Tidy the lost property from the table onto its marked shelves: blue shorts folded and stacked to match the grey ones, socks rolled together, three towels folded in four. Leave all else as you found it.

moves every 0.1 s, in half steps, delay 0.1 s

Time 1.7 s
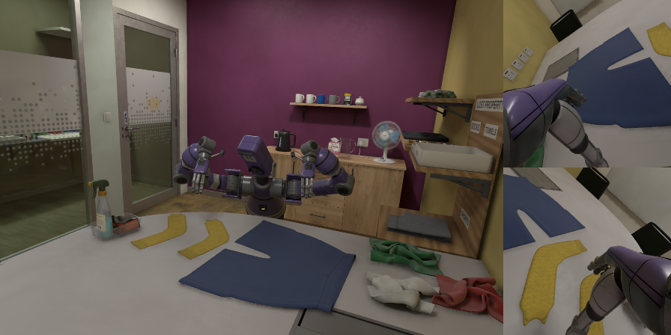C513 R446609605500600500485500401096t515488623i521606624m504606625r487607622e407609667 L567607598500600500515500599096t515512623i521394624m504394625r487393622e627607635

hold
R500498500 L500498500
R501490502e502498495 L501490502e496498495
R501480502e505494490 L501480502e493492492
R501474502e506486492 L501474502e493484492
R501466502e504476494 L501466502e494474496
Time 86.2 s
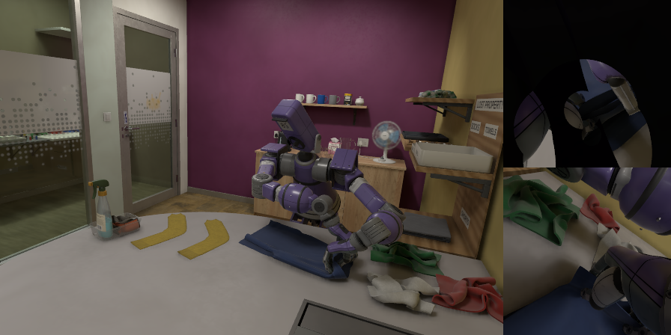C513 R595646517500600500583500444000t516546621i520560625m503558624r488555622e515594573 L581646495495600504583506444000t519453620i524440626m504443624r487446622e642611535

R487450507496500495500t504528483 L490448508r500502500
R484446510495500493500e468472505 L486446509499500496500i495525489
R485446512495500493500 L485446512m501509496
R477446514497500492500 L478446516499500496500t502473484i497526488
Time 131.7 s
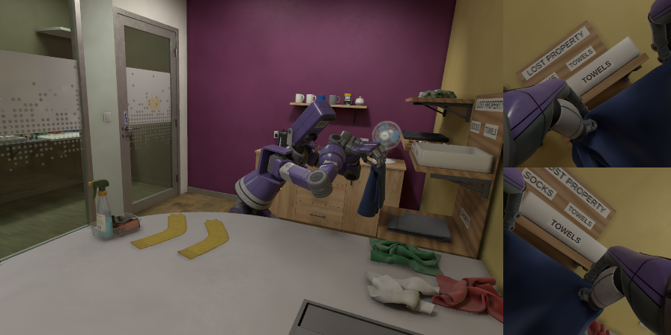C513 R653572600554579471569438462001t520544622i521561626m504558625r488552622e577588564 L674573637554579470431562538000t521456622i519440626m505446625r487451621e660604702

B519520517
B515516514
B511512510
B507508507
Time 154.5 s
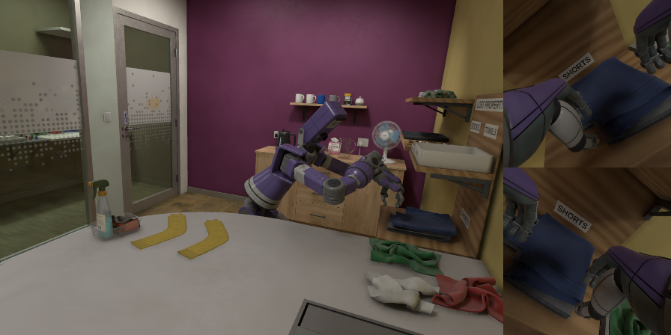C513 R676619604508600497590492456037t515521624i521573625m504573626r488573621e594596570 L693619639507600496411508545035t515478624i521428626m504428626r488427622e670612717

R469450515t500498500i500501500m500501500r500501500 L480448552t500501500i500499500m500499500r500499500e520438550
R470450513t500494500i500506500m500506500r500506500 L479448550t500506500i500494500m500494500r500494500e516436552
R472452512500500500500t500494500i500506500m500506499r500506500 L481452547500500500500t500507500i500493500m500493500r500493500e509438550
R482468509 L487468530e504460535
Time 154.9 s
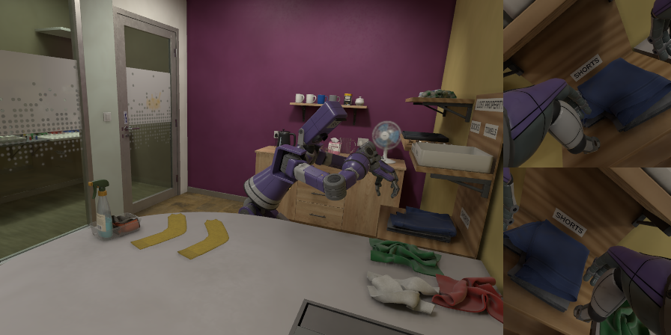C513 R669608607508600496589492455046t515516624i521577625m504577626r488578621e595591569 L688608650508600496411509545044t515483624i521423626m504424626r487423622e674600727

Rm500503500 L496488512
hold
R500502500
hold
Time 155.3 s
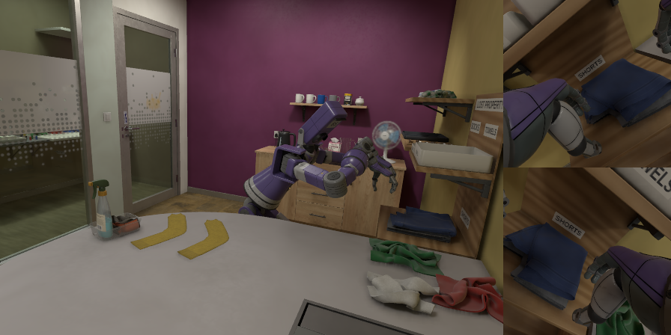C513 R667604608508600497589491455057t515511624i521583625m504583625r487584621e595589569 L687604654508600496411509545056t514489624i521417626m504417626r487417622e674595732

B500499498
B500499493
L499500498 B501498487
B501497481
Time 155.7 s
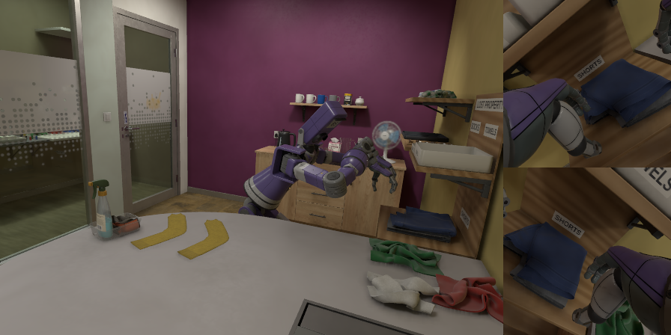C513 R666604607508600496589492455057t515511624i521583625m504583626r487584621e594589569 L687604653508600496411509545057t514489624i521417626m504417626r487417622e674595731

B501496476
B501496471
B502495466
B502494460
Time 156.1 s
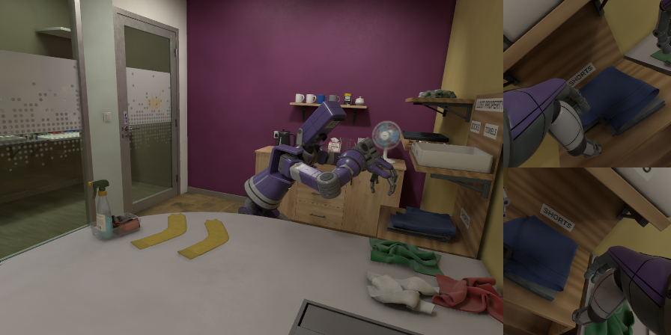C513 R660604598507600496585492449057t515511624i521583625m504583626r487584621e585589565 L683604642508600496415509551057t514489624i521417626m504417626r487417622e677595721

B502493456
B502492450
B503492446
B503491442
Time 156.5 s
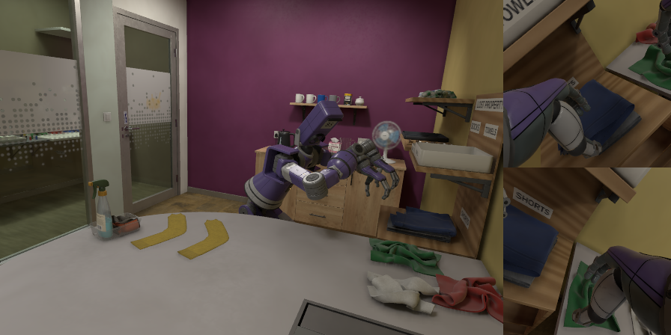C513 R646604582507600495578492438057t515511624i521583625m504583626r487584621e568589559 L676604623507600495422509562057t514489624i521417626m504417626r487417622e679595702

B503490438
B503490434
B503489431
B503488427
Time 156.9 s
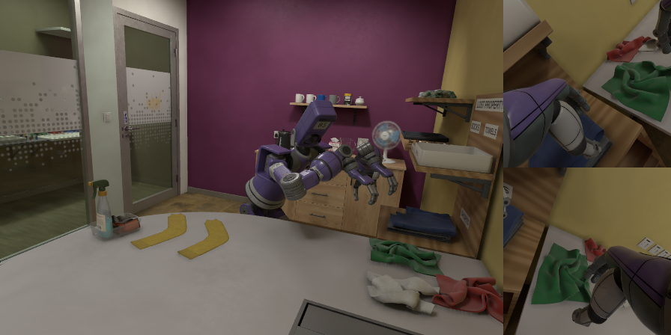C513 R625604563506600494565492425057t515511624i521583625m504583626r487584621e544589555 L661604598506600494435509575057t514489624i521417626m504417626r487417622e678595675

B503488425
B504488420
B504488419
B504487416
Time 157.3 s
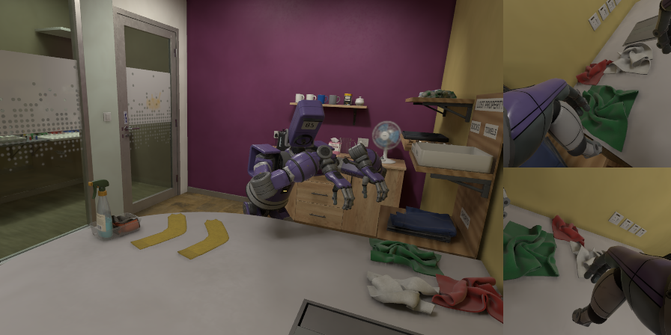C513 R593604546504600493547491412057t515511624i521583625m504583626r488584621e512589555 L636604572504600492453509588057t514489624i521417626m504417626r487417622e671595643

B503487416
B503486415
B504486413
B504486413
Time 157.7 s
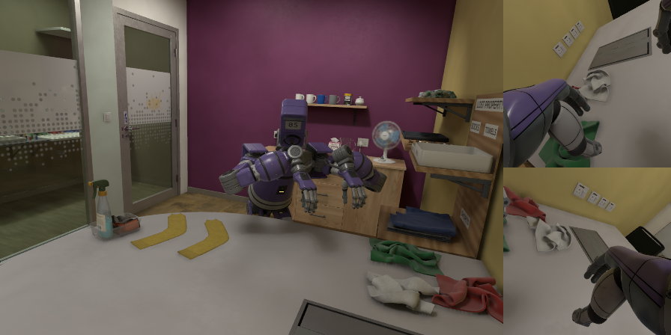C513 R555604535502600492524492403057t515511624i521583625m504583626r487584621e479589565 L603604550502600492477509597057t514489624i521417626m504417626r487417622e654595609

B504487414
B503487414
B503487414
B504486413
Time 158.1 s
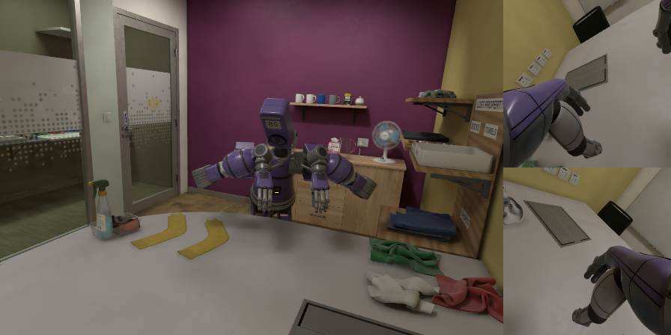C513 R514604535500600492498492400057t515511624i521583625m504583626r487584621e448589583 L564604536500600491502509600057t514489624i521417626m504417626r487417622e628595581

B504486415
B504487417
B503488420
B503488420
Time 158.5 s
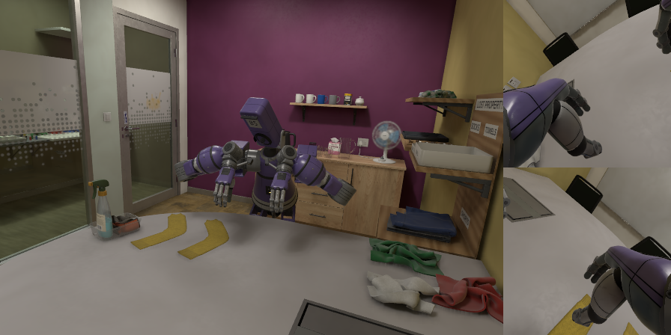C513 R474604544498600492473492404057t515511624i521583625m504583626r487584621e423589608 L523604533498600492527509596057t514489624i521417626m504417626r487417622e597595560

B503488423
B504488426
B504489430
B503490433
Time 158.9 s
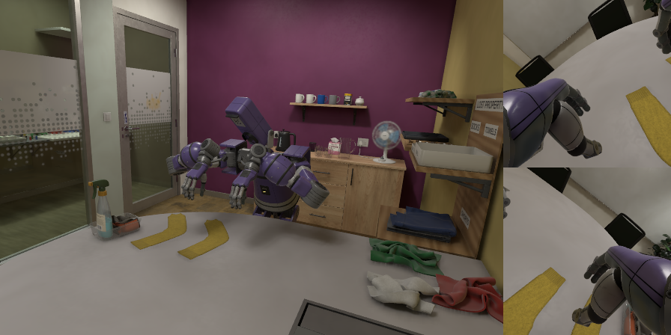C513 R442604562496600492451491413057t515511624i521583625m504583626r487584621e406589635 L487604540496600492549509587057t514489624i521417626m504417626r487417622e565595549

B502490437
B503491441
B503491445
B503492449
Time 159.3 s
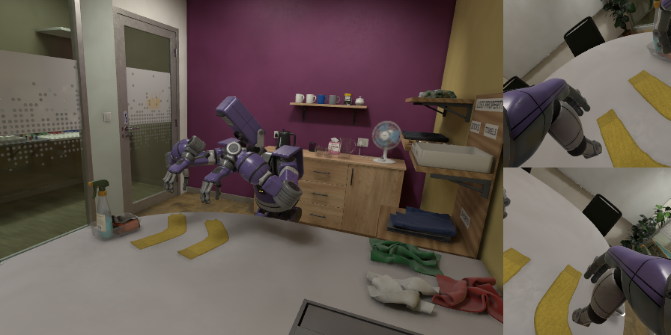C513 R419604581495600493436491424057t515511624i521583625m504583626r487584621e398589660 L459604551495600493564509576057t514489624i521417626m504417626r487417622e537595545

B502493455
B502494459
B501494463
B501495470
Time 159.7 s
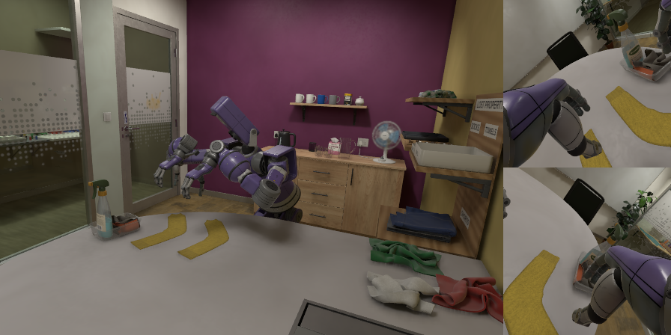C513 R404604598494600494426491434057t515511624i521583625m504583626r487584621e394589679 L439604563494600494574509566057t514489624i521417626m504417626r487417622e516595546

B501496475
B501497481
B501498485
B501499491
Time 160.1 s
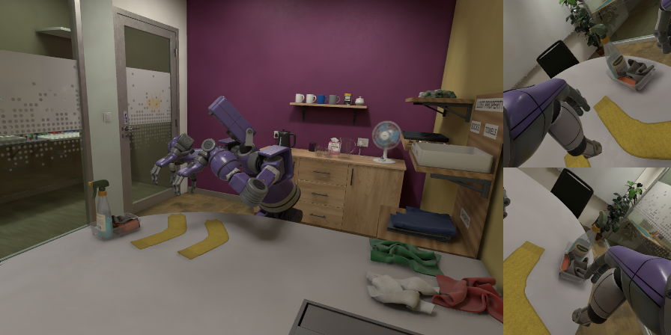C513 R397604609494600494421492440057t515511624i521583625m504583626r487584621e394589690 L430604570493600495579509560057t514489624i521417626m504417626r487417622e505595548

hold
hold
hold
hold
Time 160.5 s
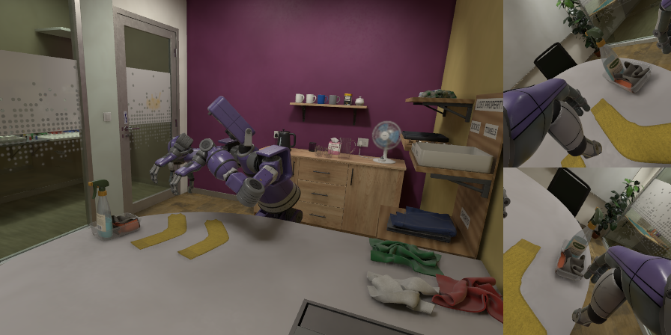C513 R396604611493600495420492441057t515511624i521583625m504583626r487584621e394589692 L428604572493600495580509559057t514489624i521417626m504417626r487417622e503595548

R501502502500498500500t500501500m500499500r500499500 L497502499i500501500m500501500r500501500
R504510505500486500500 L485510488502498499500e500492500
R508518510500476500500r500498500 L470518476501496497500t501499500e499486498
R507522513500470500500i500499500m500499500r500499500 L464522470501494497500e496492499
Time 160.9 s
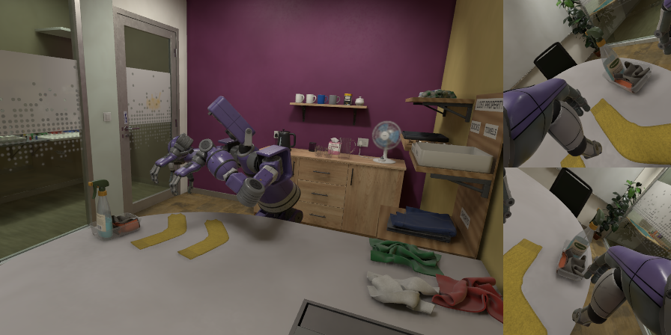C513 R397604611494600494423492437056t515511624i521583625m504583626r488583621e394590694 L426605571493600495580508560056t515489624i521418626m504418626r487417622e503594548

R508522512500468500500r500499500 L464522470502494499500t500498500i500501500m500501500r500501500e489502504
R510524511500468500500t500505500i500497500m500498500r500499500 L464522470502494499500t500496500i500502500m500502500e486506507
R511524513500468500500t500502500i500498500 L464524470501494497500t500499500r500502500e484506508
R508524512500468500500t500504500i500498500r500499500 L462524471502494499500t500497500
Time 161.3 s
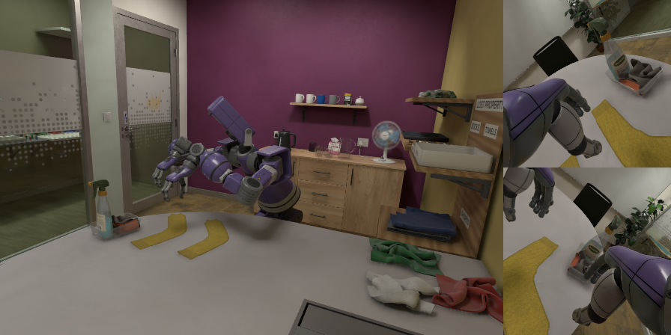C513 R399609613495600493439492421054t515512624i521581625m504582626r488582621e394593702 L419609565496600496577506563053t515487624i521419626m504419626r488418622e501594549

R508524512501470497500t501500500r500498500 L463524473504494499500t500501500
R508522512501470497500t500499500m500499500 L464522470501494497500t500499500i500501500
R508522512500468500500t500501500 L464522470502494499500m500501500r500501500
R508524512500468500500t499500500i500499500m500498500 L464522470502492499500i500501500
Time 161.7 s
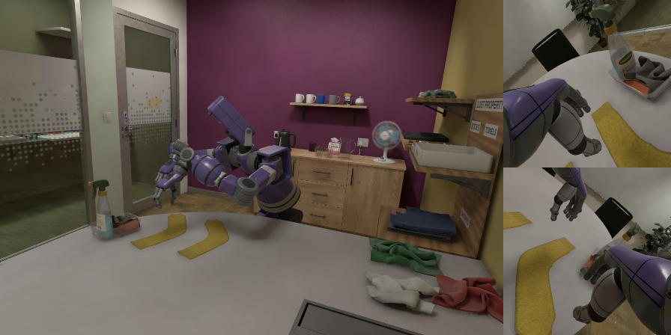C513 R401614616497600493459492409050t515515624i521580625m504580626r488580621e395596710 L411615559498600498575503566051t515486625i521420626m504420626r488419622e496595551

R508524512500468500500t499500500i499500500m500499500r500499500 L464524470502494499500r500502500
R508524512500468500500t500504500i500497500m500498500 L464524470501494497500t500495499i500503499m500502499
R509522514500468500500t501500500i500499500m500499500r500498500 L464524470501494497500t500499500i500502500m500502500
R509522514499468498500t501505500i500497500m500498500r500499500 L462522471502494499500t500496500i500503500m500502500
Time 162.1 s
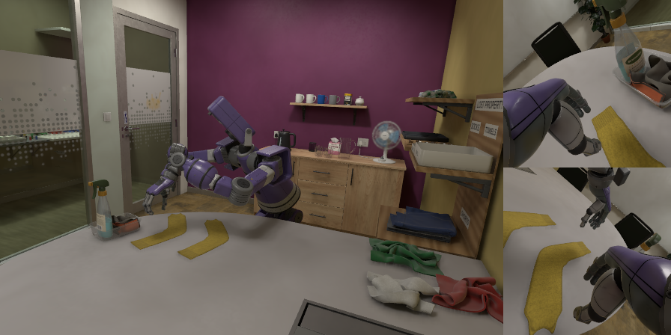C513 R403619619498600493482492402048t515515624i521579625m504579626r488579621e397599716 L403620552500600500571500570048t515484624i521421626m504421625r488421622e491596554

R508524512501470497500t500501500i500499500m500499500r500499500 L464522470502494499500t500501500i501500500m501500500r500501500
R508524512502470499500t499500500r500499500 L464522470502494499500i500501500m500501500
R510524511500468500500t499500500m500499500r500498500 L464522470500494500500t499500500i500501500r500502500
R508524512500468500500t500499500i500499500 L462524471499494498500
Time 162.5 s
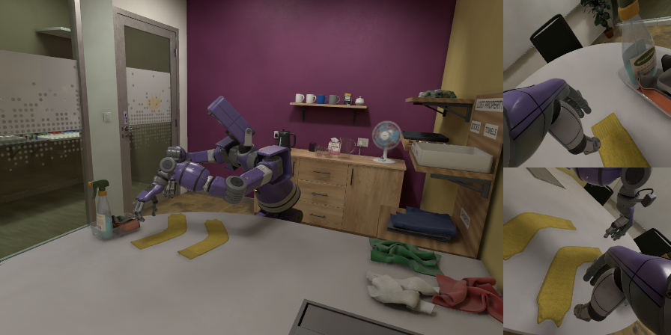C513 R405624621500600493505493400044t515518624i521577625m504577626r488578621e399600719 L395624546501600502568498573045t515483624i521423625m504422625r488422622e484596558

R508520510500472500500r500499500 L465522474501494497500t500499500m500501500
R505512507500482500500 L479512484
L494504494
hold
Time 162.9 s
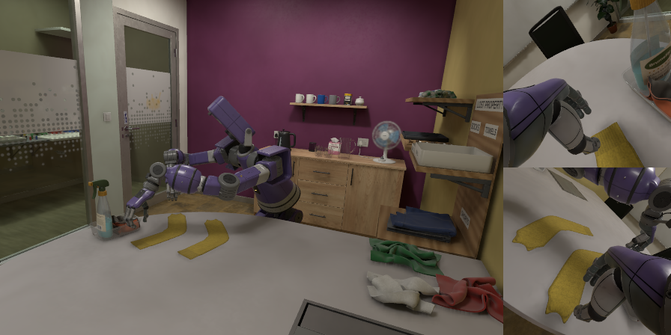C513 R406629623502600493524493403044t515517624i521576625m504576626r488577622e399602720 L389629541503600503565496576043t515482624i521424626m504424625r488423622e477594563

L500500500
R500504500t500501500 L498502501
R504522499e501502504 L498520501e502502499
R506542500500498500500m500499500e505508507 L498540501500498500500m500501500r500501500
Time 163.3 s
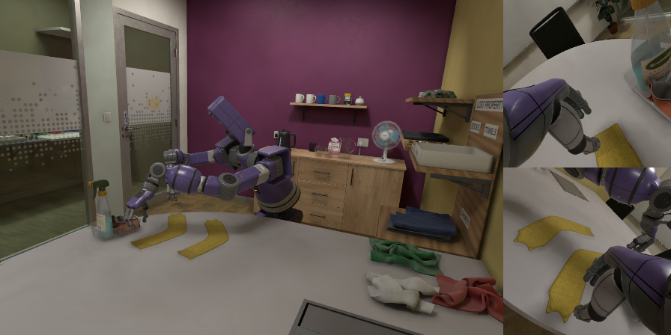C513 R407629623502600493525493403044t515517624i521576625m504576626r488577622e399602721 L388629541503600503565496576043t515482624i521424626m504424625r488423622e478595563

R506552500 L497552499502498499500
R508552497497500499500t500501500r500499500 L498552501i500501500
R508550497497500499500i500499500 L498552501502498499500t500499500
R508550499 L498548501
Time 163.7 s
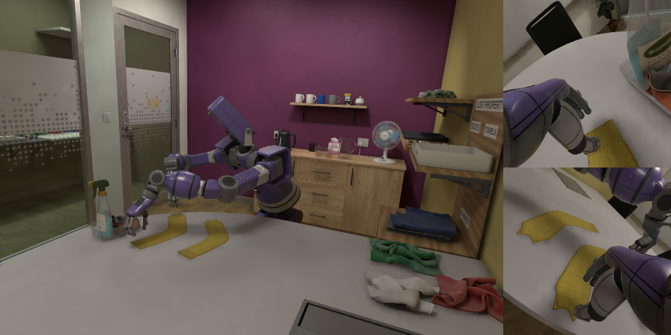C513 R408639623502600492525492404042t515518624i521576625m504575625r488576622e401605722 L388639541503600504565495576042t515482624i521424626m504425625r488424622e478598564

R504536501 L498536501
R502520499 L498520501
R500512500 L500514500
R500512500 L500512500
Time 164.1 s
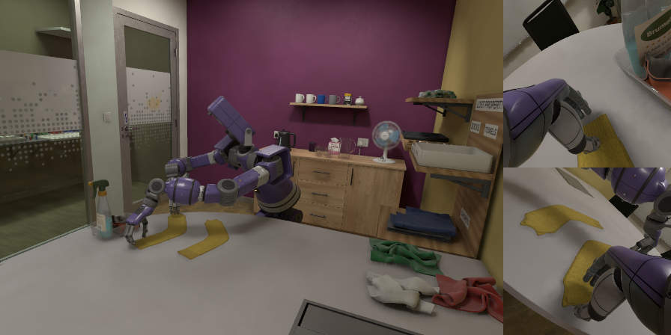C513 R409646623502600492526492404041t515519624i521575625m504575625r488576622e402609723 L388646541503600504564495577041t515481624i521425626m504425625r488424622e477602565

R500514500 L500512500
R500514500 L500512500
R500512500 L500514500
R500512500t500502500i500498500m500497500r500498500 L502512499t500498500i500502500m500502500r500503500
